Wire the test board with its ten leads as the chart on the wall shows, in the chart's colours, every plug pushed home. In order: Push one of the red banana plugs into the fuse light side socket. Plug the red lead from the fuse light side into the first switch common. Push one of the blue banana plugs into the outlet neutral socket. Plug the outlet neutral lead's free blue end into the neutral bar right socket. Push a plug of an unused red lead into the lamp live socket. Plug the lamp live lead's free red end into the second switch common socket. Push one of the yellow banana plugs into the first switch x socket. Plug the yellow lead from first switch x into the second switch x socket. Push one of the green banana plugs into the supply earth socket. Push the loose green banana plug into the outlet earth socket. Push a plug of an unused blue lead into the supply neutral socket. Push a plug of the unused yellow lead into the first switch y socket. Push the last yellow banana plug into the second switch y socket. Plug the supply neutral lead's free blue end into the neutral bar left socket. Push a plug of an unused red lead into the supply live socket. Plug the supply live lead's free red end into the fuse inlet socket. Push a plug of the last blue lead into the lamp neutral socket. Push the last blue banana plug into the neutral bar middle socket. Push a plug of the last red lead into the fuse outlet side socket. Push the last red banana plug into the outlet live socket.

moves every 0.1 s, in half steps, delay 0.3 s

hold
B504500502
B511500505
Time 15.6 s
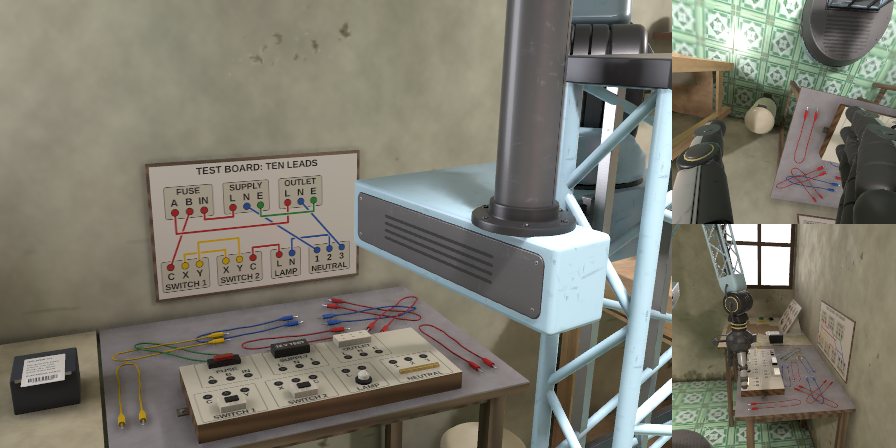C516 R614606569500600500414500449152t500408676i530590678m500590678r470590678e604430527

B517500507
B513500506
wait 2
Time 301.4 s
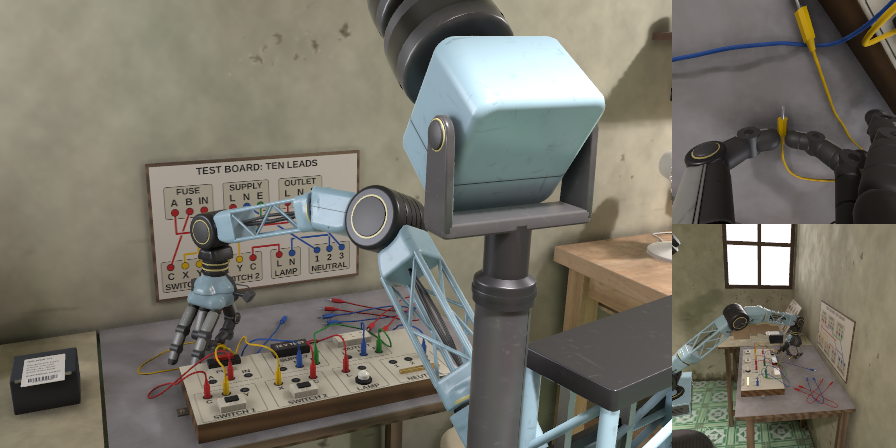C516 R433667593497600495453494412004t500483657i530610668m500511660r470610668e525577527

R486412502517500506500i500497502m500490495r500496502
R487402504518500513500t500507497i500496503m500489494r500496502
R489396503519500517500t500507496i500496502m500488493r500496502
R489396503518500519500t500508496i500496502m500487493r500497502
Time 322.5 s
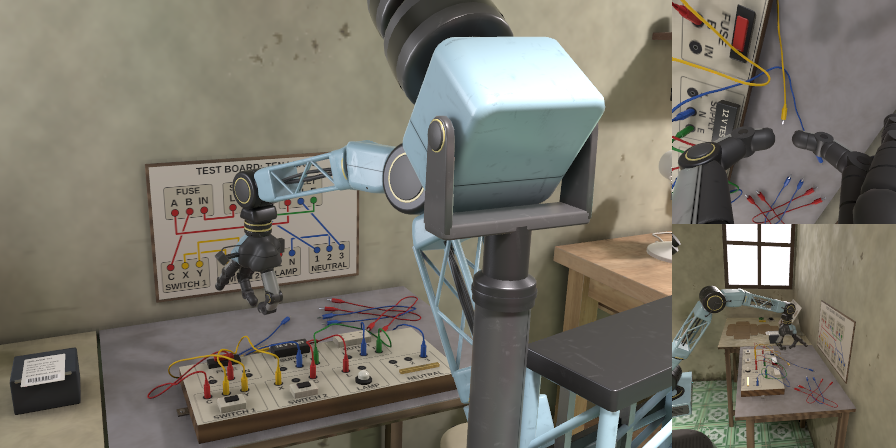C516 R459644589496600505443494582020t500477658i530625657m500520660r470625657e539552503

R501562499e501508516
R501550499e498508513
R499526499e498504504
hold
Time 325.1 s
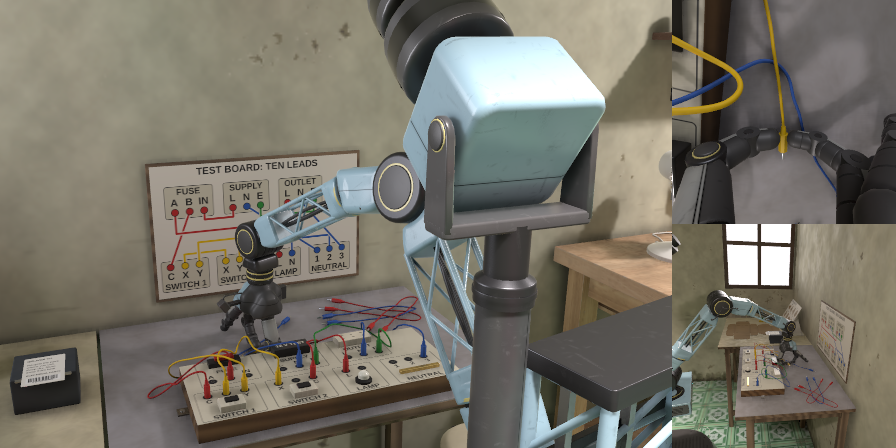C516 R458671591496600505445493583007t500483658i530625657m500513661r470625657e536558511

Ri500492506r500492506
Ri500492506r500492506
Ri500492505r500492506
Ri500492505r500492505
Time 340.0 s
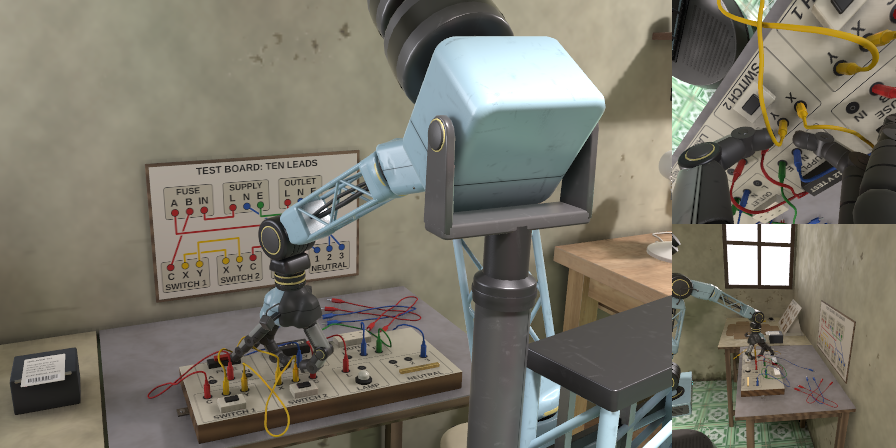C516 R482655541504600502413503550021t500477658i530625657m500521660r470624657e552536466

R517480503t500488504m500511504
R523476503t500489508m500511509
R528474504
R530474502
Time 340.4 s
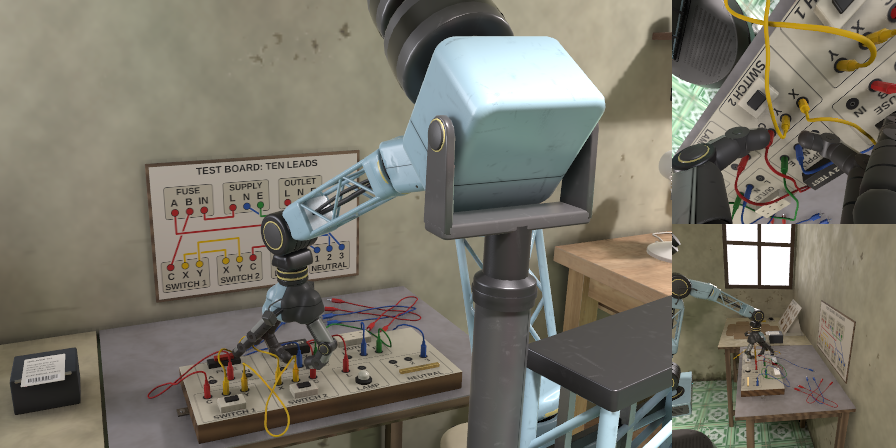C516 R484652542504600502413503550040t500467658i530625657m500531660r470624657e553535464

R530474502
R528474501
R525478501
R520482501
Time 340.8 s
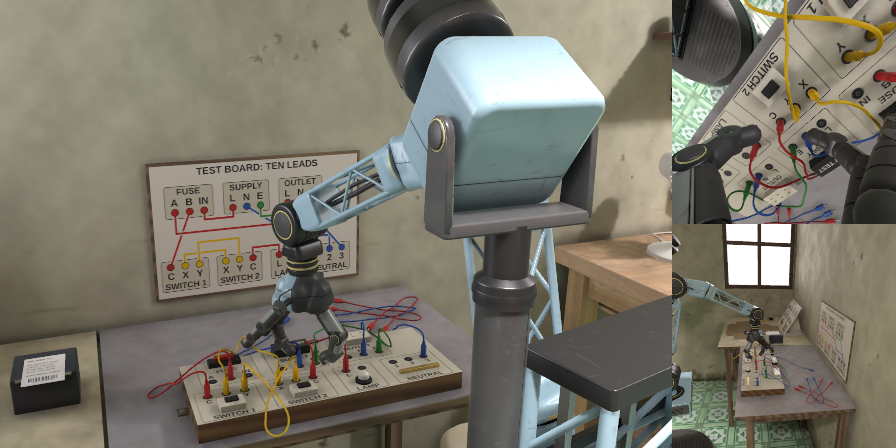C516 R489648542504600502413502550059t500458666i530625657m500540669r470624657e556535461

Rt500499500
R504496502
hold
hold
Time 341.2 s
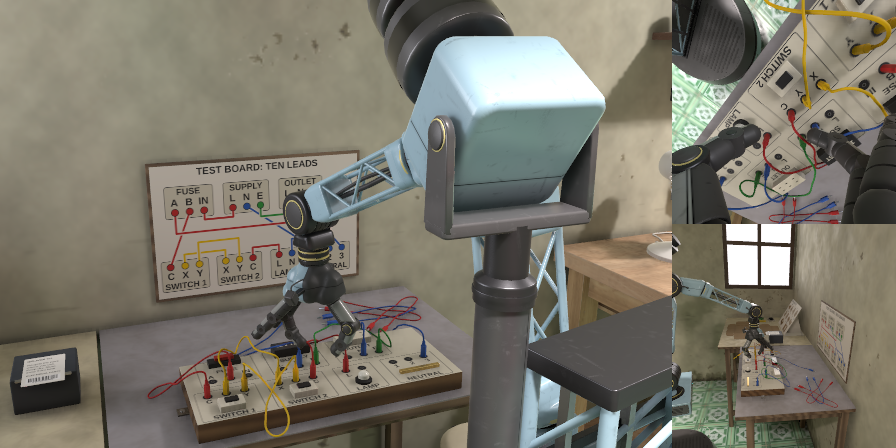C516 R494643542503600502413502550059t500458666i530625657m500540669r470624657e559534456

hold
R497484508t500504495m500497495
R494470522t500507491m500493491
R486466549500498503500t500510492m500491492
R480478574t500509495m500490496
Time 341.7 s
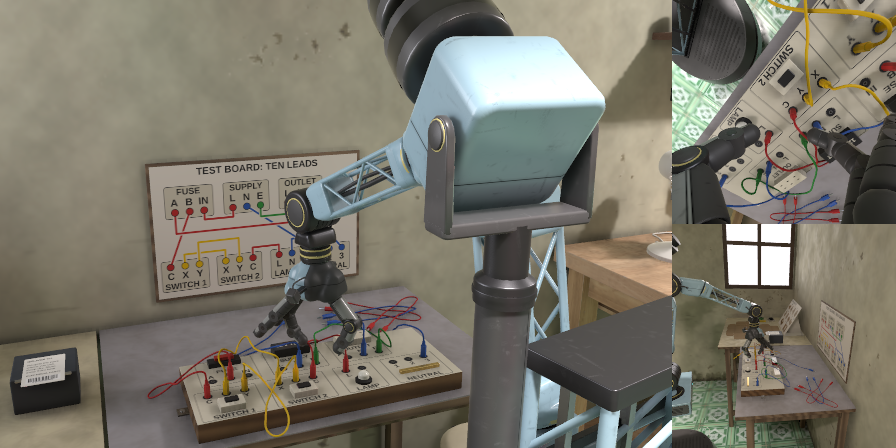C516 R494643542504600501413503550060t500457667i530625657m500540669r470624657e558534457

R474488594501496504500m500490499
R470496603501496504500t500504500m500493500
R470498603503496506500t500503501m500495500
R469502604503496506500t500503501m500496500
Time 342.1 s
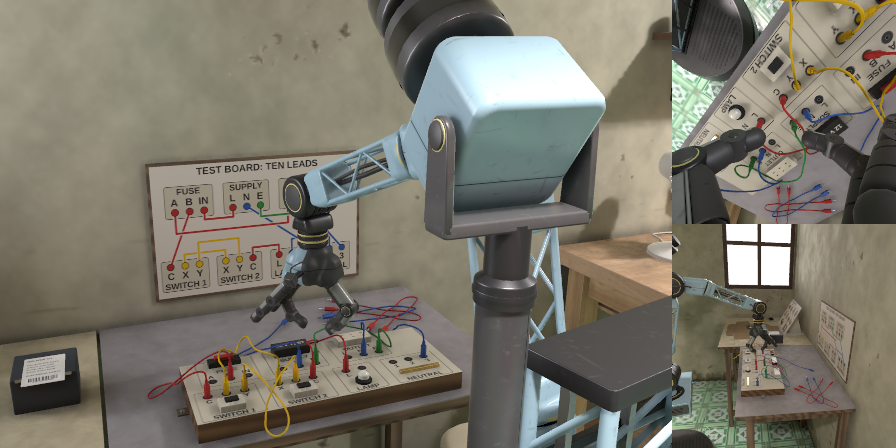C516 R492637551503600501413502549041t500467658i530625657m500531660r470624657e556535462

R469502604504496507500t500506501e478530581
R470502605504498507500m500498500
R472500604504498507500t500504500
R469500601504496507500t500500499i500499500m500497499
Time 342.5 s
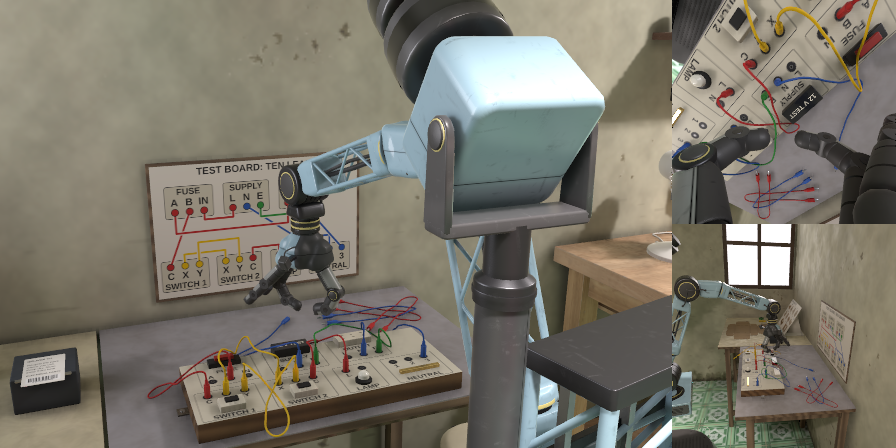C516 R486637571500600502411499546028t500471658i530625657m500523660r470624657e550539478

R469500601504496507500t500503498i500497503m500492497r500495504
R470502603503496506500t500501500i500500499m500501500r500501500
R472508601503496506500m500503501
R472520598503496506500i500501499
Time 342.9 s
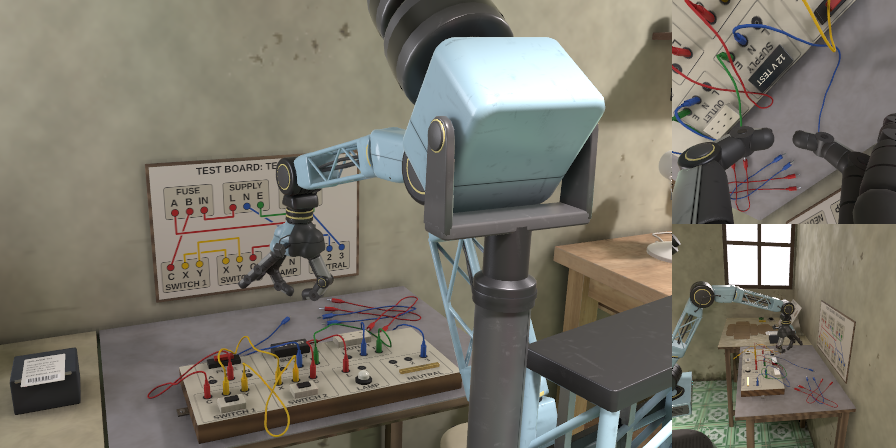C516 R480637592495600503411494544021t500476658i530624657m500520660r470624657e545547495

R474538591503498506500i500505496
R474554583503498506500i500505496
R478564570i500502498
R484568556
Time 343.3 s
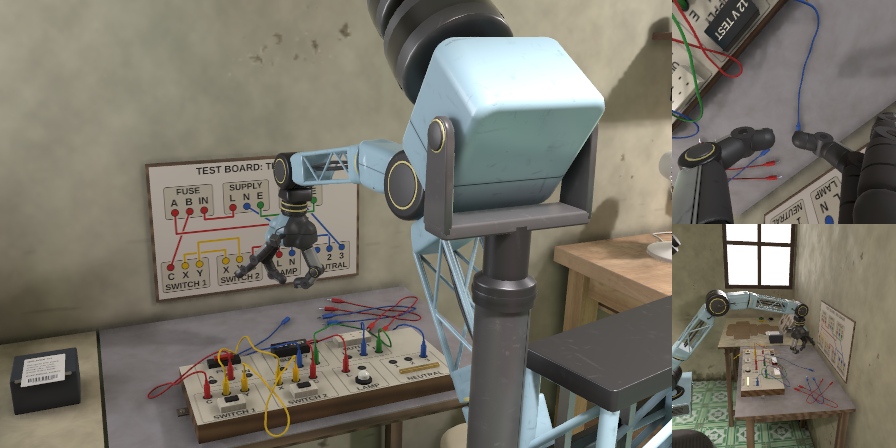C516 R475638612492600504410491542020t500477658i530621661m500520660r470624657e539558512

R489568535503500503500i500501499
R494568517
R498556504i500503497
R499546499
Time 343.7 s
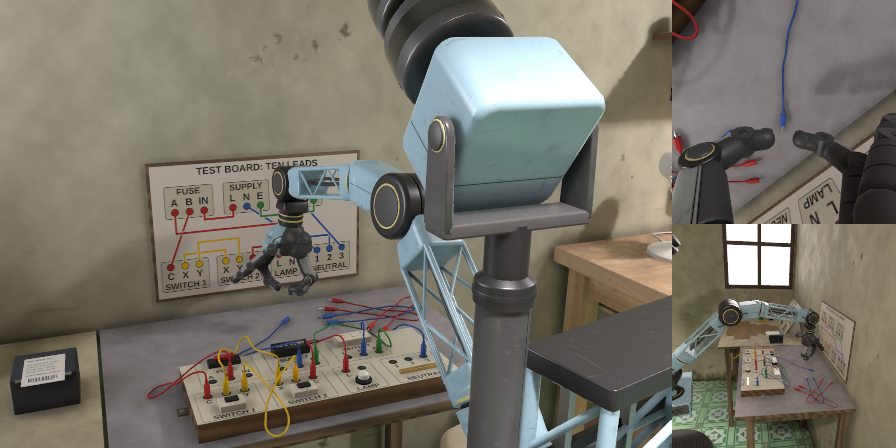C516 R470650627490599504409489541021t500477658i530623659m500521660r470624657e535570525

R501526499
hold
hold
hold
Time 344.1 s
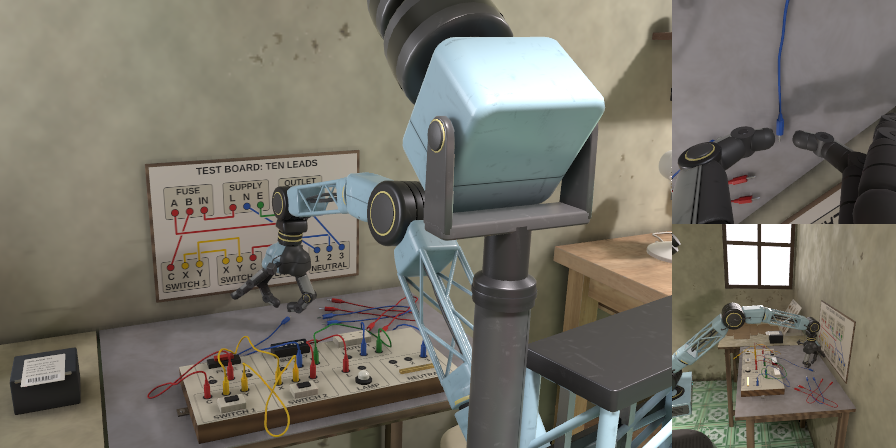C516 R470662630489599505410488541021t500477658i530622659m500521660r470625657e534573528

hold
R499514499499498496500
R496530498497498491500
R494540500497500491500
R499534501497500494500
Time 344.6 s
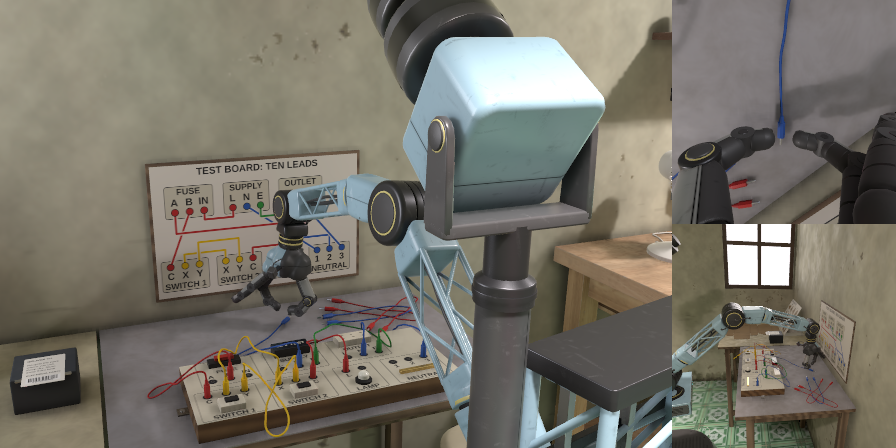C516 R470663629489599505410488541021t500477658i530622659m500521660r470625657e534573528

R503524500
R500518500
hold
hold
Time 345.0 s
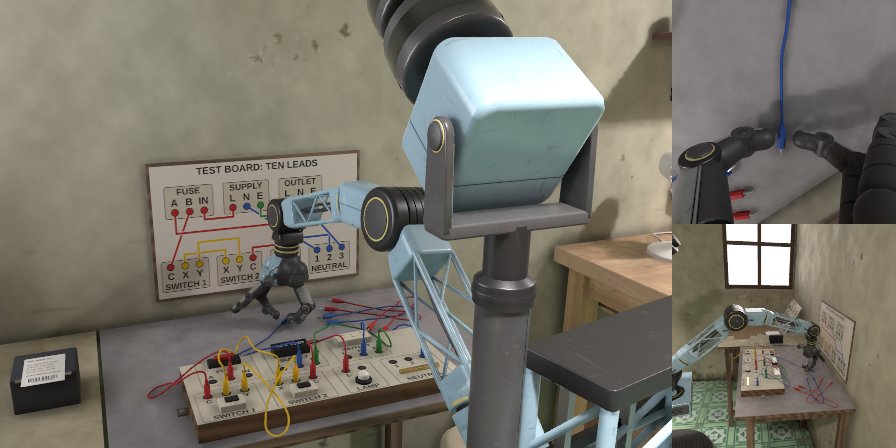C516 R469669629493600503409493541021t500477658i530622659m500521660r470625657e531577530

Rt500500501
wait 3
R499502499t500501501i500503497m500498500
Rt500504501m500495500
hold
Rt500504500i500503497m500495500
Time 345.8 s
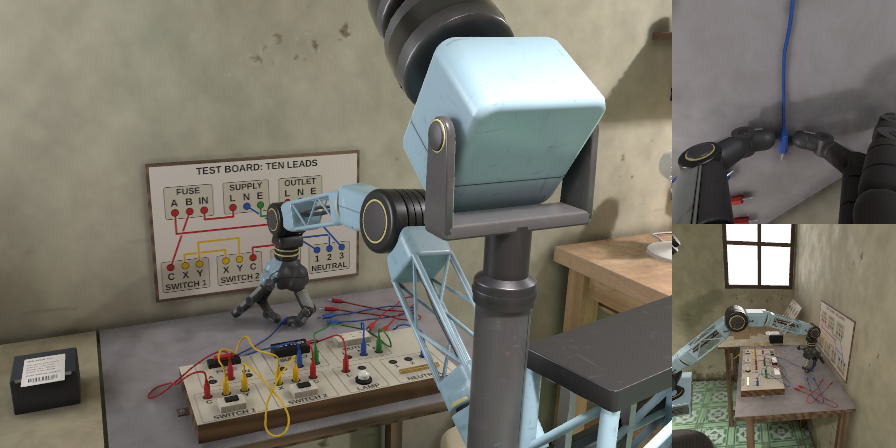C516 R470671629494600503409493540020t500477657i530622659m500520660r470625657e531577530

Rt500503500m500495500
Rt500503500m500495500
Rt500503501m500495500
Rt500499500m500499499r500500501
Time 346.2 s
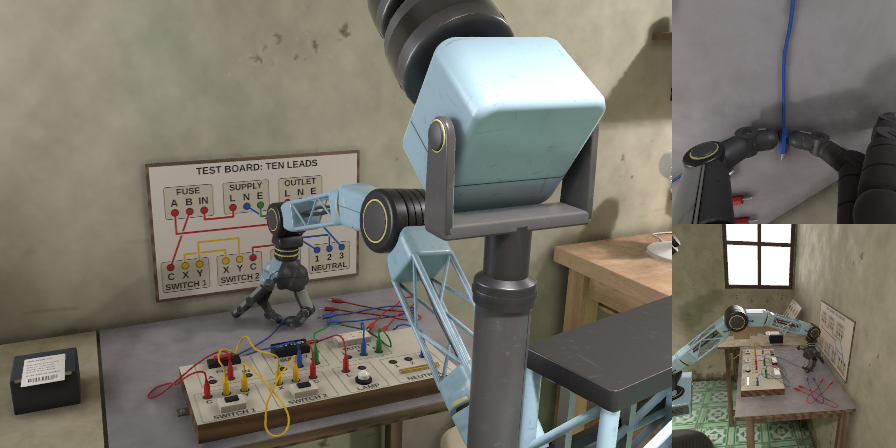C516 R470671629494600503409493540011t500481657i530621660m500515660r470625657e531577530

Rt500501499i500501499m500496497r500495504
Ri500497503r500493506
R500500500t500502499i500494504m500495498r500491507
Ri500494504r500495504
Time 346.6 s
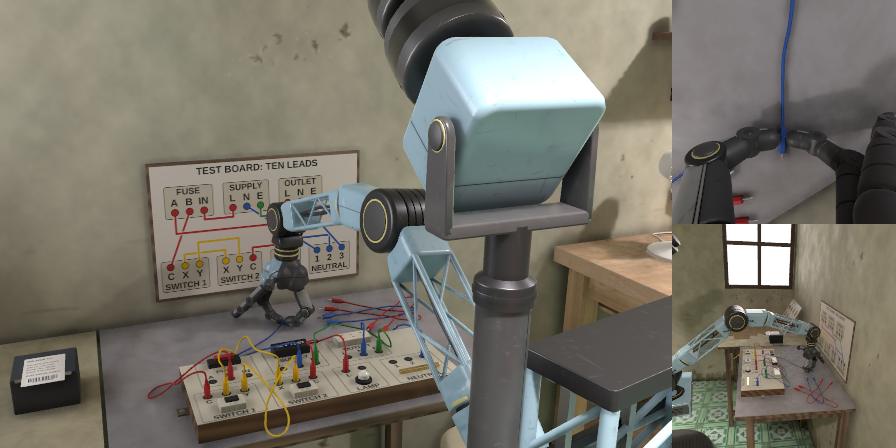C516 R469671629494600503409493540007t500482657i530620661m500513660r470624658e531577530

Ri500494505r500498501
Rt500503499i500492505
Ri500492505r500501500
hold
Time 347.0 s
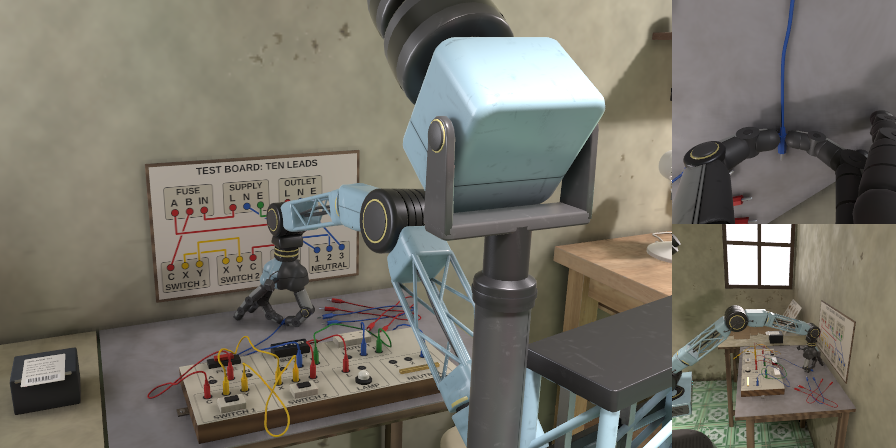C516 R469671629494600503409493540006t500483657i530614666m500512660r470611668e531577530

Ri500497502m500495498r500504497
R500500500i500501499
R500496500i500503498
R500490500i500504497r500502498
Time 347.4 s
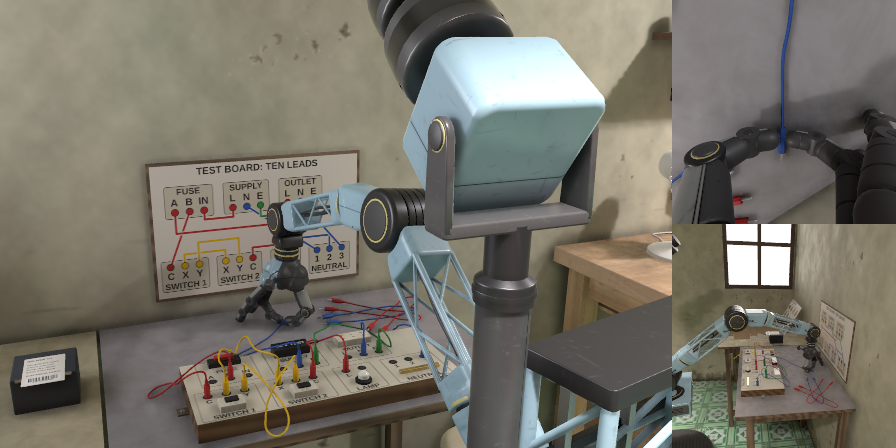C516 R469671629493600503409493540006t500483657i530607670m500512660r470611668e531577530

R500476500i500504497r500502498
R500458500
R500438500i500502499r500499500
R501422499500502500500t500504499m500495498
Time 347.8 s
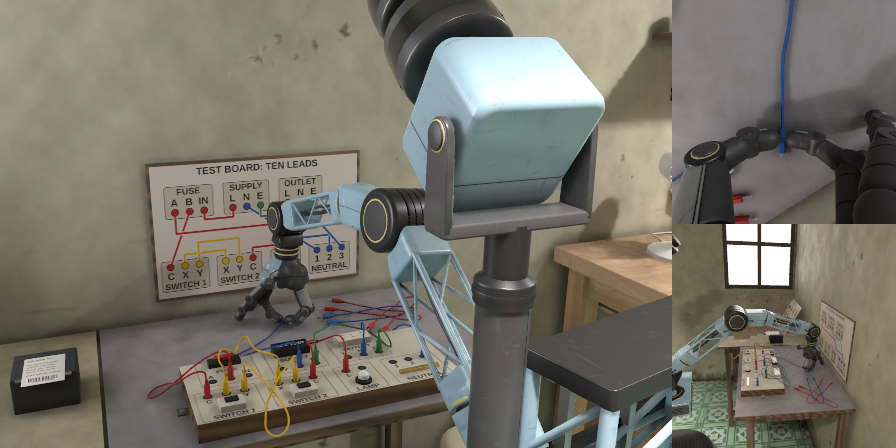C516 R469669629494600503409493540005t500483657i530611667m500512660r470613666e531577530

R509414497497508500500i500499501m500494497r500498502
R521414493494520503500t500505498i500497502m500493496r500497502
R536422488491532505500t500505497i500496503m500492495r500496503
R546432481488544508500t500506497i500496503m500491495r500495503
